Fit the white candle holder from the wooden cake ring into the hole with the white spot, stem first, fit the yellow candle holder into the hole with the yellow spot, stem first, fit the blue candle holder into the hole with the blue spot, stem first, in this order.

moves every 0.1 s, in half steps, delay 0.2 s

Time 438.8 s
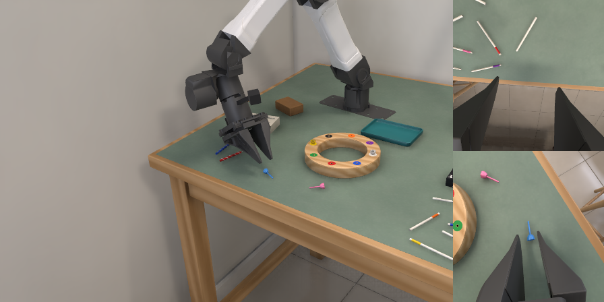C529 R510626467524583449412496452023 L616605375500600500569500427075

hold
R500502500
R500510500
R500518500498498500500
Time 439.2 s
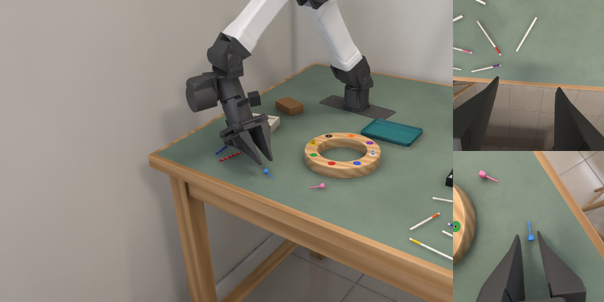C529 R510626467524583449412496453023 L616605375500600500569500427075

R498524500
R500524498
R498522500
R498518500
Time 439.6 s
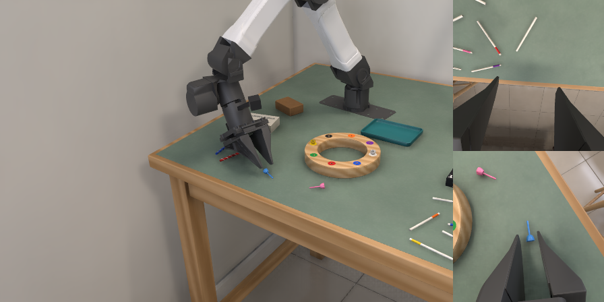C529 R510629467524582449412496452023 L616605375500600500569500427075

R500512500
R500508500
hold
hold
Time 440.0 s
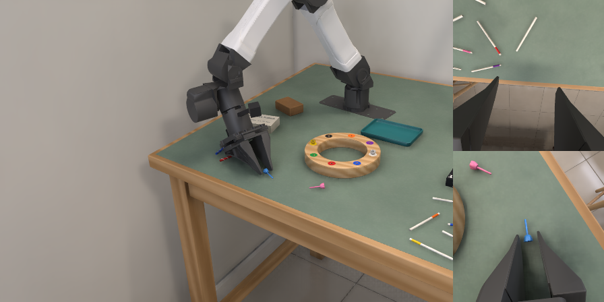C529 R510632467524582449412496452023 L616605375500600500569500427075

R498506500502500500486
hold
hold
R500506504502500502497
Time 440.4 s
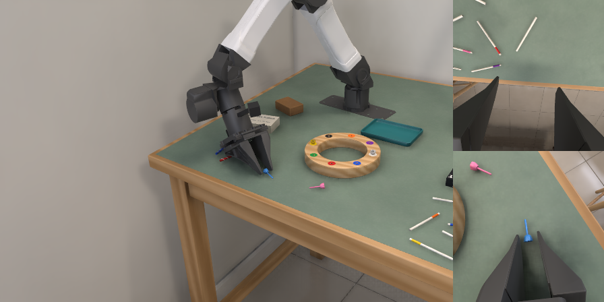C529 R510632467525582448412496452021 L616605375500600500569500427075

hold
R500508504
hold
hold
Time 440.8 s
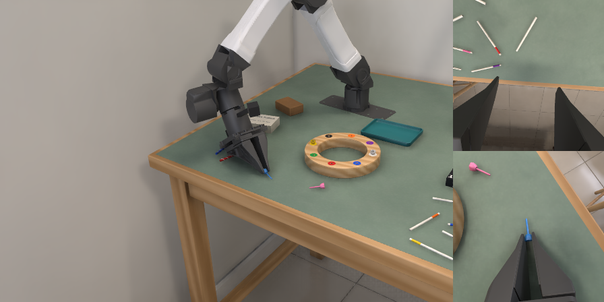C529 R510632466524581447412496452010 L616605375500600500569500427075

R500500504
R502490504506498501500
R510474501515492509500
R520458498523484516500
R538456497534474525500
R556460497541466533500
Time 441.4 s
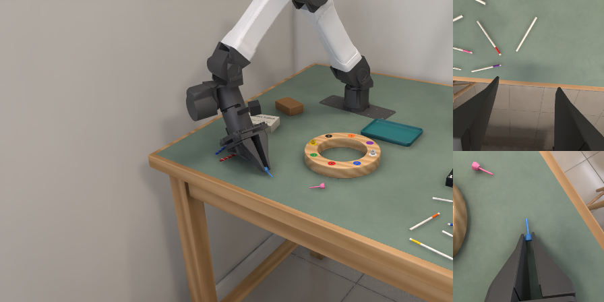C529 R510630467524584451413496451010 L616605375500600500569500427075

R572468494544464538500
R578476491544464542500
R583480489540462545500
R583484489538462547500
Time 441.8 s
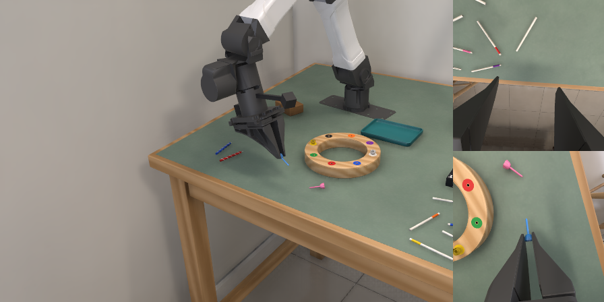C529 R520623466514596476425495434010 L616605375500600500569500427075

R583488491534462549500
R583490491533462551500
R581490487529462554500
R577492485525464554500
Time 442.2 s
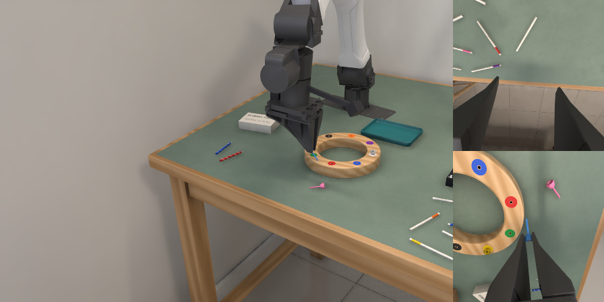C529 R536620463487599501445494416010 L616605375500600500569500427075

R573492484521464554500
R567496482517464555500
R553498485512468547500
R537502489507476538500
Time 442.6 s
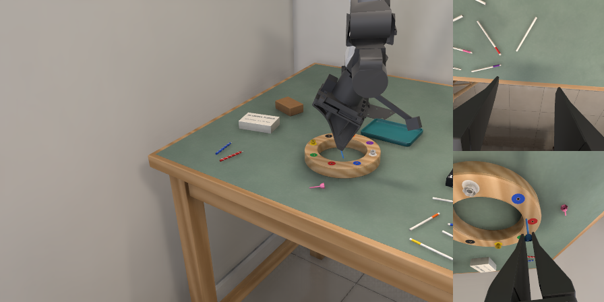C529 R550618460452587510469494405010 L616605375500600500569500427075

R520504494504486522500
R508506497
hold
R500504500
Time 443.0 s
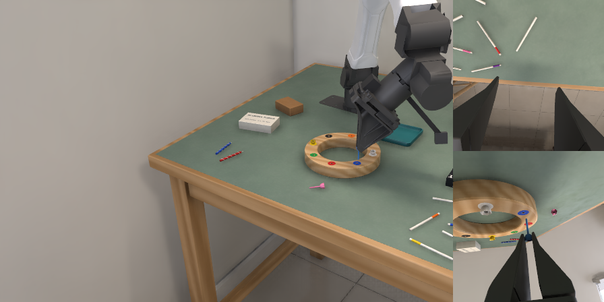C529 R558618458431572505487494401010 L616605375500600500569500427075

R498502500
hold
hold
R496504502
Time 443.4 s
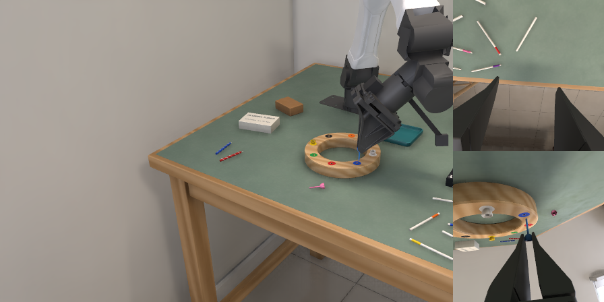C529 R559619458431572505487495401010 L616605375500600500569500427075

R494508505
R496506504
R496504502
hold
hold
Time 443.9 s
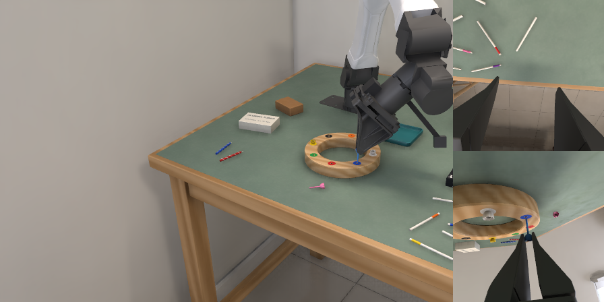C529 R558620459431572505487495401010 L616605375500600500569500427075

R500498500
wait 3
R498496498
R498498498
R498500500
R498504500
R498508500
hold
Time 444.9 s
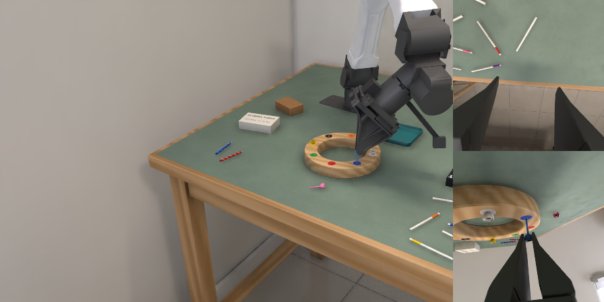C529 R558620459431572505487495401010 L616605375500600500569500427075

R498504500
hold
hold
hold
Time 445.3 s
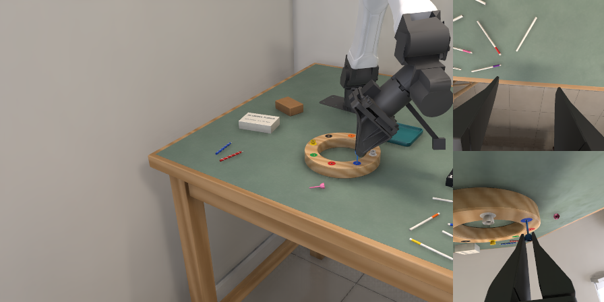C529 R558621459431572505487494401010 L616605375500600500569500427075

R498502500
R498504500
hold
R498502500
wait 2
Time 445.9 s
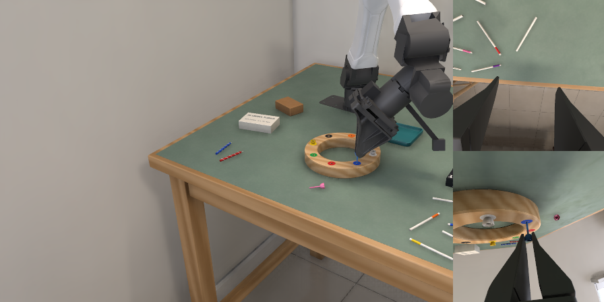C529 R558622459431572505487494401010 L616605375500600500569500427075

R498504500
R498508500
R498510500
R498512500
R498514500
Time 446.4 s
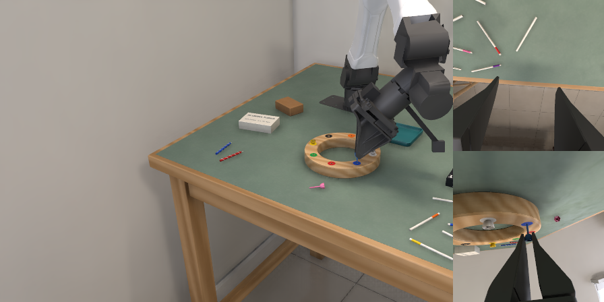C529 R558623459431572505487494401010 L616605375500600500569500427075

R500516500
R500516502
R502512500
hold
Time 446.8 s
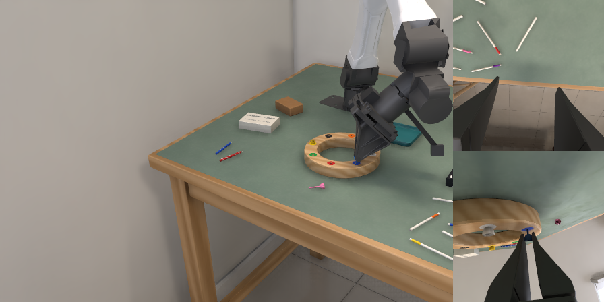C529 R557625459430571505487494401010 L616605375500600500569500427075

hold
hold
R500508500
R500510500
R502510502
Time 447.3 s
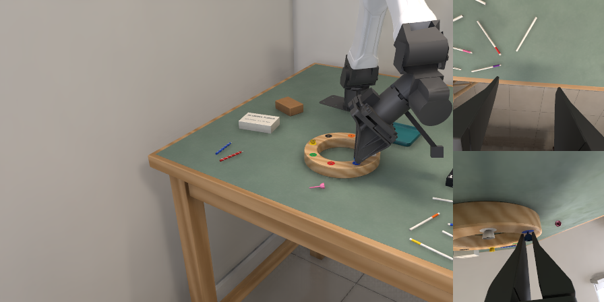C529 R557625459430571505488494401010 L616605375500600500569500427075

hold
hold
R502508502502502498513
hold
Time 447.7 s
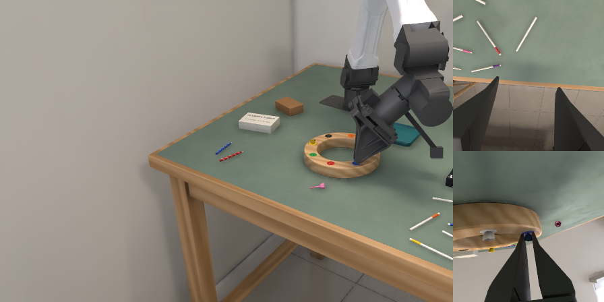C529 R557626459430571504488494401010 L616605375500600500569500427075

hold
hold
R506506499
R506498499
R506490499
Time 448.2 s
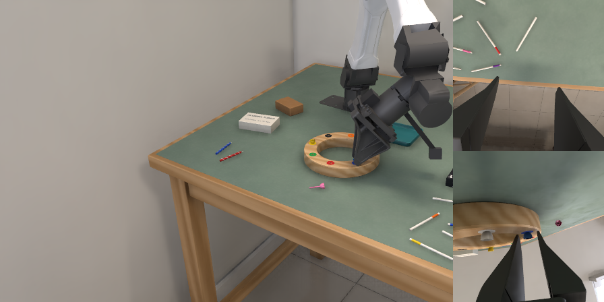C529 R557626459429570505488495401023 L616605375500600500569500427075

R506480499
R504476500
R502480502
R504488502
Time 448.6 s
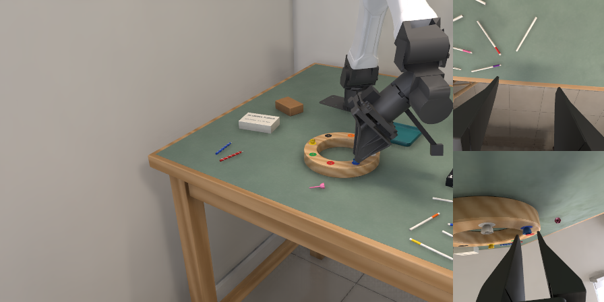C529 R557623459430571505488495401023 L616605375500600500569500427075

hold
hold
hold
R505482508498500498527
R505462516
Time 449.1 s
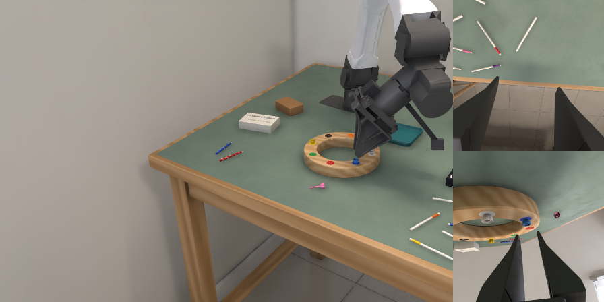C529 R557621459430571505488495401023 L616605375500600500569500427075

R506442524
R508432527
R506440526
R504456520
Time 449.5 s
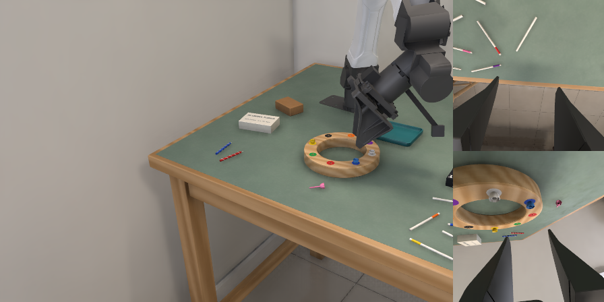C529 R558613462430571505488494401050 L616605375500600500569500427075

R503476512
hold
hold
hold
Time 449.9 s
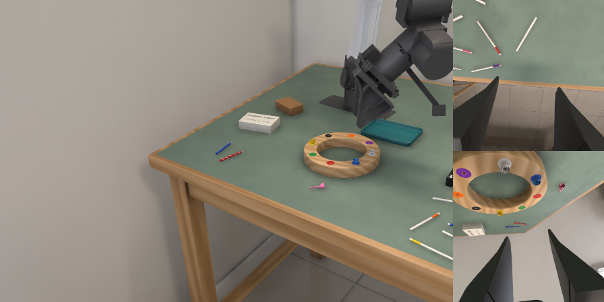C529 R559606465430571505488495401050 L616605375500600500569500427075

hold
hold
hold
hold
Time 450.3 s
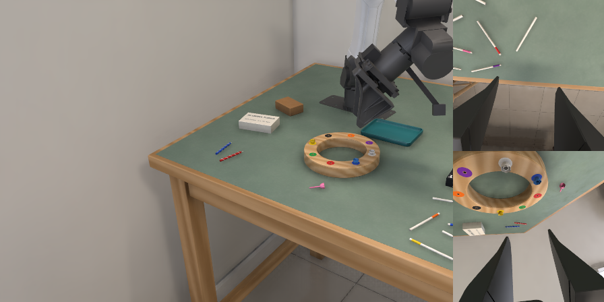C529 R559606465430571505488495401050 L616605375500600500569500427075

hold
hold
hold
hold
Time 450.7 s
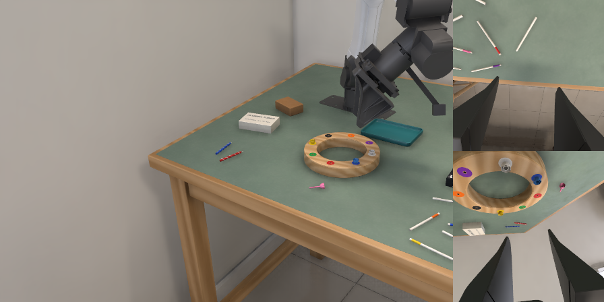C529 R559606465430571505488495401050 L616605375500600500569500427075

done
